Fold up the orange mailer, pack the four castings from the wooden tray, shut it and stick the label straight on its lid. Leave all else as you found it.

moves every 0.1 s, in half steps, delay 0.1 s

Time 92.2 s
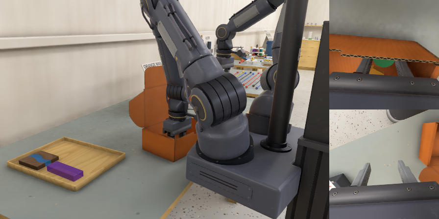C517 R564570554500600500432500427060e615468512 L512618484500600500433500426054e494487459

hold
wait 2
L501466498
L501428498
L499392497
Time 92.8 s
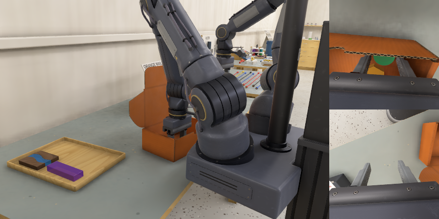C517 R564570554500600500432500427060e615468512 L512614484500600500433500426055e494486458

L494382490500500500540
L467390471500498500540
L439418446500498500540
L412456424500496500540
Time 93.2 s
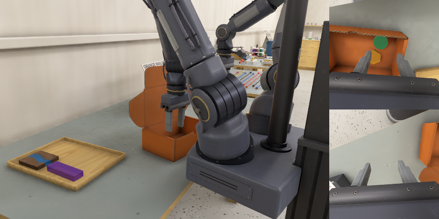C517 R565570554500600500432500427060e615468512 L508592480500600500434500425055e494476434

L399488415500494500540
L392504412498494499534
L386504414498494499500
L383504425499492502500
